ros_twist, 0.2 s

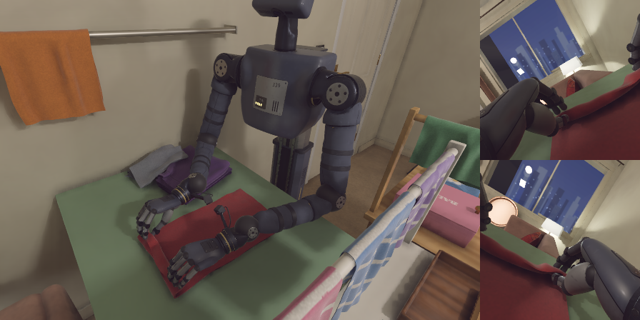R 592 -83 837, 67 6 -74, 74 -12 66, 6, tips 15 39 123, 21 60 125, 4 59 125, -13 57 122, -28 59 109. L 619 85 837, 61 -28 -74, -74 12 -66, 7, tips 16 -36 124, 21 -58 125, 4 -58 125, -13 -58 122, -28 -60 109. Base. Camera 827 459 1441, -66 -54 -53, -65 76 3

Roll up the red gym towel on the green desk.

right_twist: {linear: {x: 0.001, y: 0.001, z: 0.008}, angular: {x: 0.03, y: 0.04, z: 0.00}}
right_gripper: {position: 0.019}
right_thumb: {thumb_x: -0.002, thumb_y: -0.037, thumb_z: 0.002}
right_index: {index_x: 0.004, index_y: 0.024, index_z: -0.001}
right_middle: {middle_x: 0.000, middle_y: 0.016, middle_z: -0.003}
right_ring: {ring_x: 0.000, ring_y: 0.023, ring_z: 0.000}
right_little: {little_x: 0.000, little_y: 0.023, little_z: 0.000}
left_twist: {linear: {x: 0.008, y: -0.006, z: 0.010}, angular: {x: 0.02, y: 0.03, z: 0.00}}
left_gripper: {position: 0.020}
left_thumb: {thumb_x: -0.001, thumb_y: 0.023, thumb_z: -0.004}
left_index: {index_x: -0.001, index_y: -0.026, index_z: 0.000}
left_middle: {middle_x: 0.000, middle_y: -0.025, middle_z: -0.003}
left_ring: {ring_x: 0.000, ring_y: -0.030, ring_z: 0.003}
left_little: {little_x: 0.000, little_y: -0.021, little_z: 0.000}
cmd_vel: {linear: {x: 0.000, y: 0.000}, angular: {z: 0.00}}
